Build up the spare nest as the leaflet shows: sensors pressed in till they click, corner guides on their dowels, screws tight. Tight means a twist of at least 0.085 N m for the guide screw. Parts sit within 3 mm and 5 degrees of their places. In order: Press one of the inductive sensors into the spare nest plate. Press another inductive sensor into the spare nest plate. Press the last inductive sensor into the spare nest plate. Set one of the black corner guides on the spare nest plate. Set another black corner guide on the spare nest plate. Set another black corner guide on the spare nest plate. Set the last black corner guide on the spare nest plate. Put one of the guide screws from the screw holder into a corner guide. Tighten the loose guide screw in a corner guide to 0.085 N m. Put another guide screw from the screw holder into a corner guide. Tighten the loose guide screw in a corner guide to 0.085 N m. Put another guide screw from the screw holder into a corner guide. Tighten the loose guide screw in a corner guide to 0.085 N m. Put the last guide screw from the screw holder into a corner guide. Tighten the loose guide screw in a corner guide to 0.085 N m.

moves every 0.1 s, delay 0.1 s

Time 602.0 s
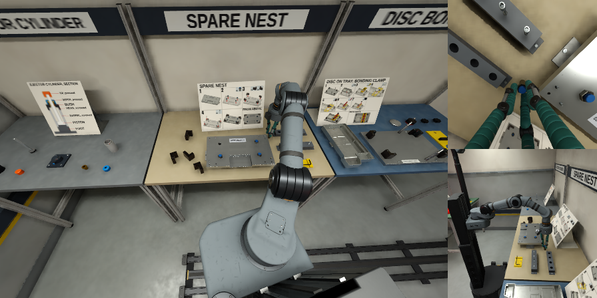C551 R579686430501600500493500400022e567592375 E483552

R499484499
R497471499
R493461498
R482462494
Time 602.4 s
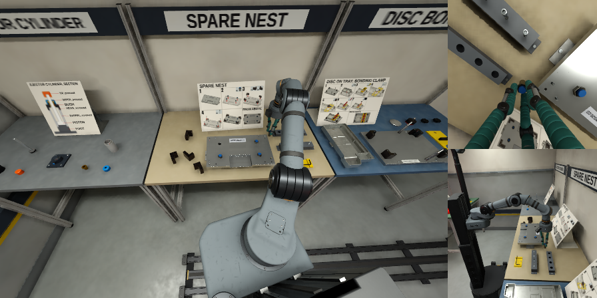C551 R579679430501600501493501400022e566588374 E483552

R469469490499499500500
R456482486499498500500
R446493483499497500500e474479487
R441499482499497500500
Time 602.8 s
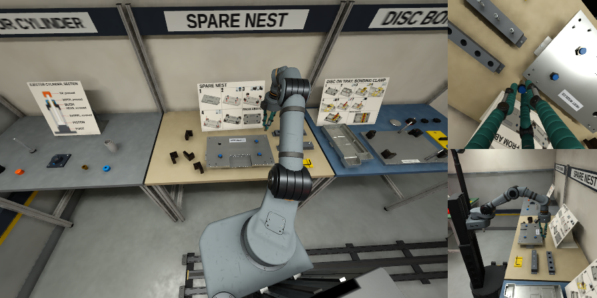C551 R566666426501600501494501400022e559575369 E483552

R441500481499497500500
R440501481
R440501481500498501500
R441500481500497501500
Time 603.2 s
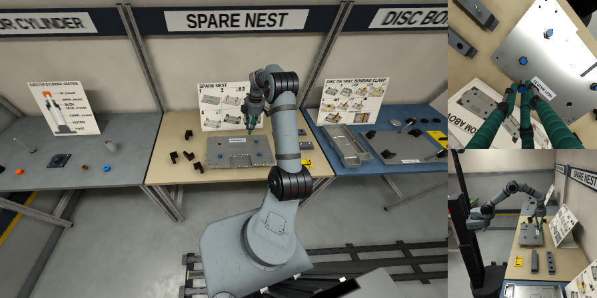C551 R540666418502600501498501400022e546569364 E483552

R441500481499497500500
R442500482499497500500
R445501483499497500500
R456504486
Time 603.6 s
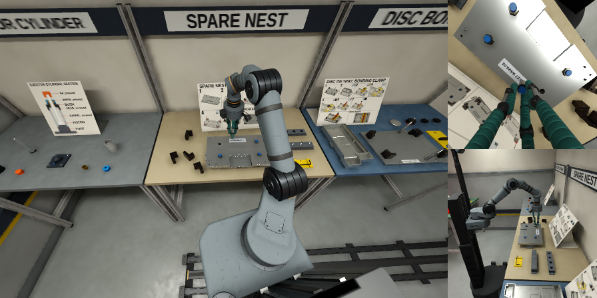C551 R514666410501600501503501400022e531566360 E483552

R469507490500499501500
R482510495500499501500
R492510498
R498506499
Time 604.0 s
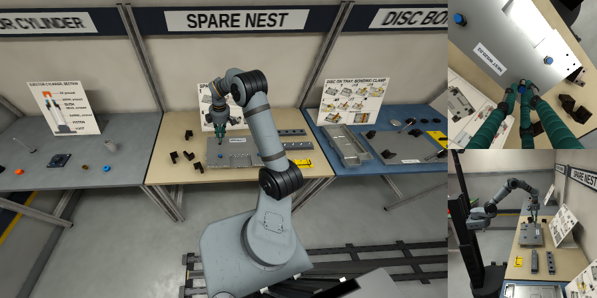C551 R500669405501600500505500400022e522567359 E483552

hold
hold
hold
hold
